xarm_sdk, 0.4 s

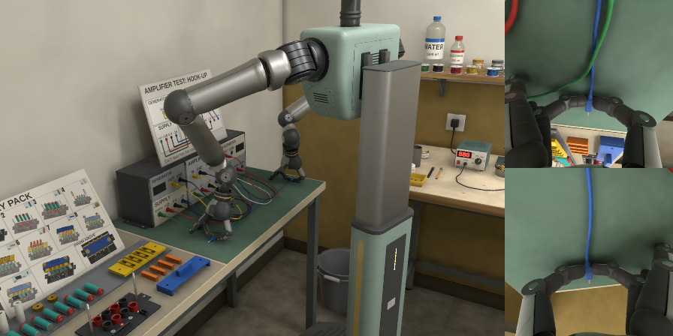R 456 -159 1, 16 -20 -97, 94 34 9, 6, tips 0 -14 127, 23 95 135, 0 10 130, -23 89 140. L 285 405 2, 3 26 -97, -97 -21 -9, 6, tips 0 14 128, 23 -94 136, 0 -10 130, -23 -90 140. Base. Camera -892 1245 815, 70 -61 -36, -66 -75 -3
right.set_servo_cartesian([456.1, -159.1, 0.8, 174.8, 14.1, 108.5])
right.set_gripper_position(42)
right.move_thumb(0.0, -13.5, 127.2)
right.move_index(23.0, 95.3, 135.2)
right.move_middle(0.0, 10.4, 129.8)
right.move_ring(-23.0, 89.1, 139.9)
left.set_servo_cartesian([285.3, 405.5, 1.9, -174.7, 14.1, -76.4])
left.set_gripper_position(41)
left.move_thumb(0.0, 13.7, 127.7)
left.move_index(23.0, -94.2, 136.1)
left.move_middle(0.0, -10.1, 130.3)
left.move_ring(-23.0, -89.7, 139.6)
base.move(0.0, 0.0, 0.0)

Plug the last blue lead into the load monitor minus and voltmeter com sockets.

right.set_servo_cartesian([444.2, -160.6, 46.3, 175.1, 14.1, 112.2])
right.set_gripper_position(0)
right.move_thumb(0.0, 0.0, 120.3)
right.move_index(23.0, 84.3, 142.9)
right.move_middle(0.0, -10.7, 115.7)
right.move_ring(-23.0, 86.3, 141.7)
left.set_servo_cartesian([268.5, 394.7, 67.0, -174.9, 14.5, -79.5])
left.set_gripper_position(0)
left.move_thumb(0.0, -0.9, 119.8)
left.move_index(23.0, -85.1, 142.8)
left.move_middle(0.0, 11.0, 115.1)
left.move_ring(-23.0, -87.6, 140.3)
